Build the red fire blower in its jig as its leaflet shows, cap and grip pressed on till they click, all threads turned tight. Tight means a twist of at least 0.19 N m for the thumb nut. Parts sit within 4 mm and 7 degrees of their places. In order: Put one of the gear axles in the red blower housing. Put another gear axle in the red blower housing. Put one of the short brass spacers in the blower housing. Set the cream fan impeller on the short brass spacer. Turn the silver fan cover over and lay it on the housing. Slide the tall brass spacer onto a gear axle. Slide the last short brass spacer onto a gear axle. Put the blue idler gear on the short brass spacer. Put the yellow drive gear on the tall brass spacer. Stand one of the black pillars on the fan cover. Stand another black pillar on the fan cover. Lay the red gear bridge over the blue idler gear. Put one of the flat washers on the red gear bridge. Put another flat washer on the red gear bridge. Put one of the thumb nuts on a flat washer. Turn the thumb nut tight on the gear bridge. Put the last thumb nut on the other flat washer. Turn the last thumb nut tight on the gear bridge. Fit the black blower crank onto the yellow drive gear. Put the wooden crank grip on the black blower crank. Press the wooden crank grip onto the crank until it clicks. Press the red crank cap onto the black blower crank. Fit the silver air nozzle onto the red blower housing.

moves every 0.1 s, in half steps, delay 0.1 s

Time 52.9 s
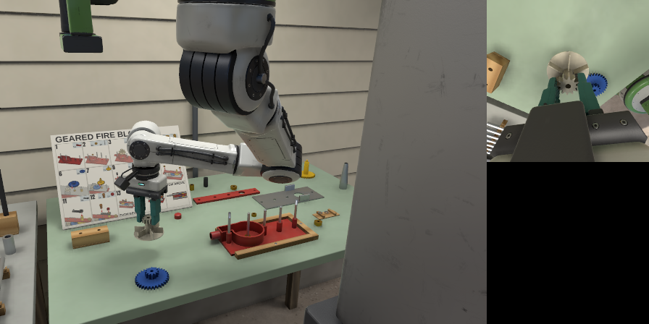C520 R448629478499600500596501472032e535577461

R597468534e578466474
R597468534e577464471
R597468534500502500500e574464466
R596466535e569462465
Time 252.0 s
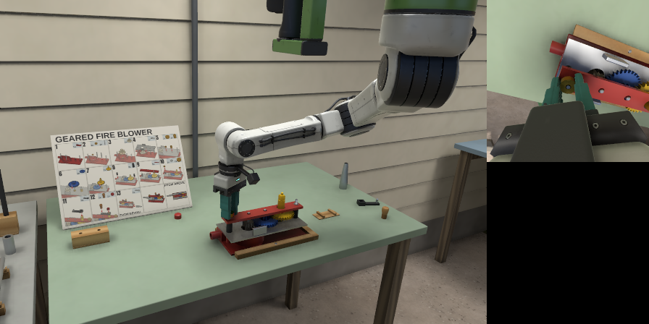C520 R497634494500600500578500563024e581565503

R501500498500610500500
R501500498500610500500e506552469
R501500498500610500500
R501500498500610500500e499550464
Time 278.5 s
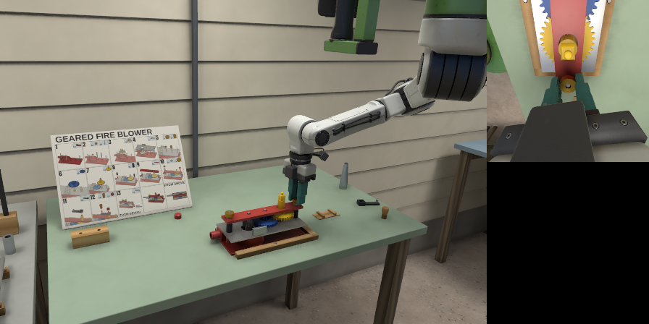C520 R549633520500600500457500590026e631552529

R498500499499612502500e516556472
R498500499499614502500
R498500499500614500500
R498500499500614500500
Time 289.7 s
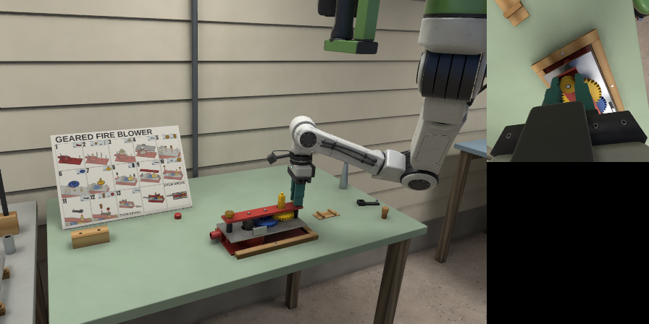C520 R549634520500600500511500401024e628595497

R500500500500500500500
hold
R500500500500500500510
R500500500500500500509
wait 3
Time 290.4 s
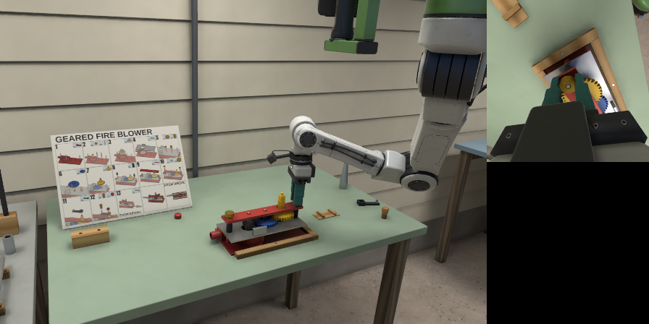C520 R549634520500600500511500401033e628596497

hold
R500498500500486500500
R500498500500448500500
R500498500500412500500
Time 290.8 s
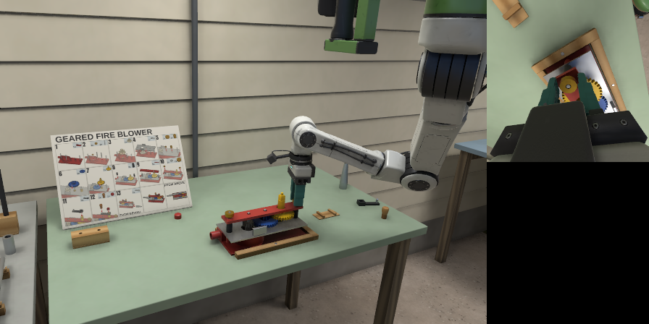C520 R549634520500600500519500402033e629594499

R498500499500394500500e523446555
R500500497499392502500
R501500498499392502500e519438555
R500498500500392500500
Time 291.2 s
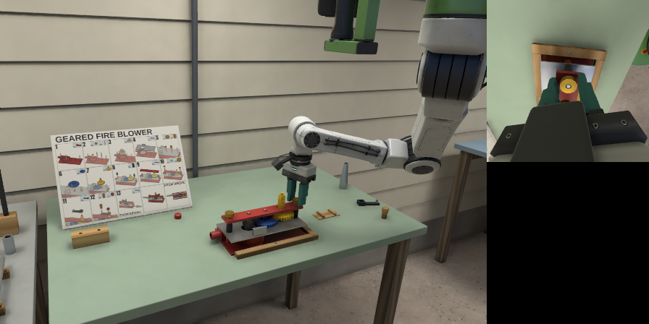C520 R549634520500600500581500441033e634582510

R500498500500392500500
R500498500500392500500e504436544
R500500500500390500500
R500500500500390500500
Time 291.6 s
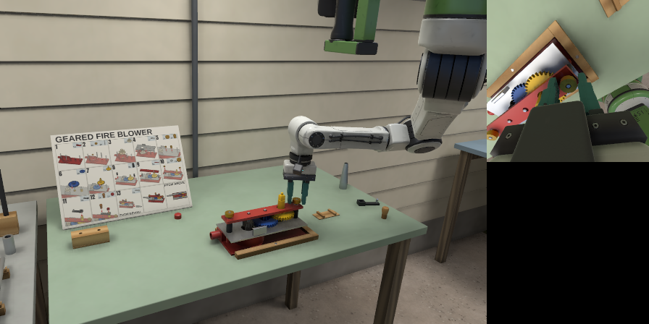C520 R549634520500600500599500516033e634569520

R501500498499392502500e493440535
R500498500500392500500
R500498500500392500500
R500498500500392500500
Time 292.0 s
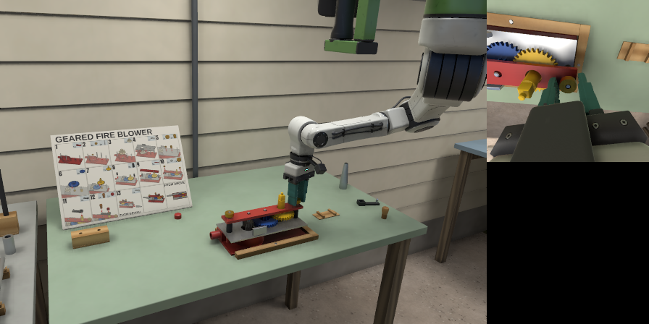C520 R548634520500600500558500582033e632556526

R501498498500392500500e482440527
R500498500500392500500
R500500500500392500500
R500500500500392500500
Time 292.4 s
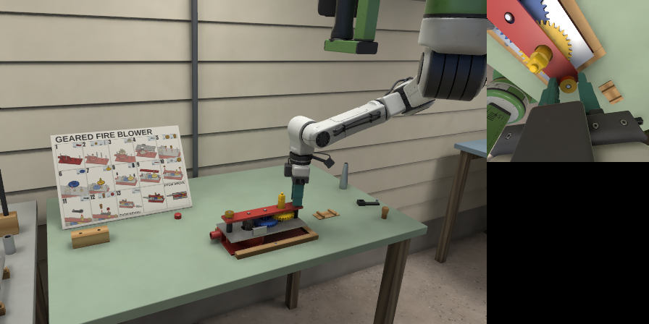C520 R549634520500600500483500599033e628545531

R500498500500390500500e471446518
R500498500500392500500
R501500498500392500500
R500500500500392500500e466448512
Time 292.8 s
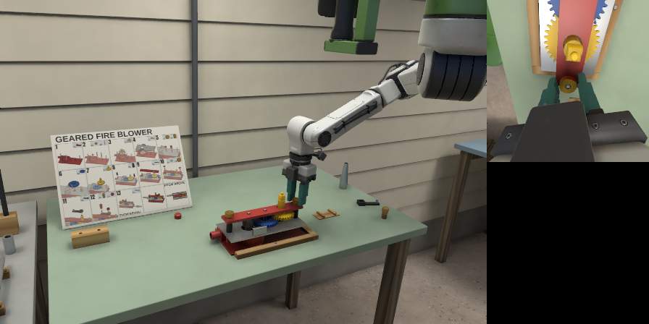C520 R549634520500600500418500558033e623534535

R500498500500392500500
R500498500500392500500
R501498498500390500500e483480502
R500498500500390500500e494494501
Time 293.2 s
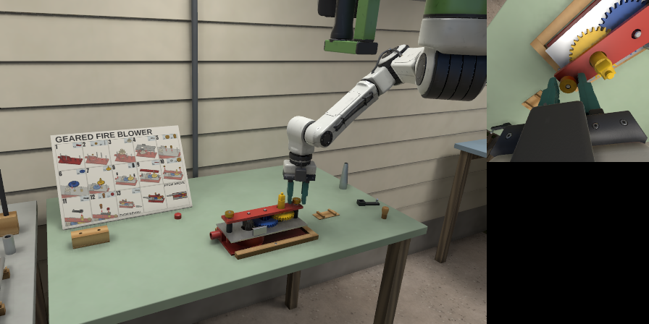C520 R549634520500600500402500483033e617525536

R500500500500392500500e500502500
R500500500500392500500e506508499
R500498500500392500500e506504499
R501500498500392500500e500500500
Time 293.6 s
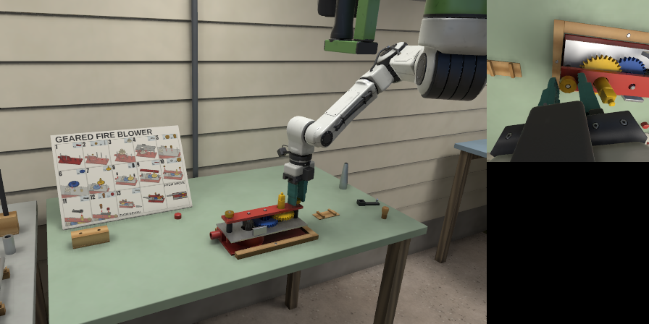C520 R549634520500600500451500413033e617526536

R500500500500392500500
R500500500500390500500
R500498500500390500500
R500498500500404500500
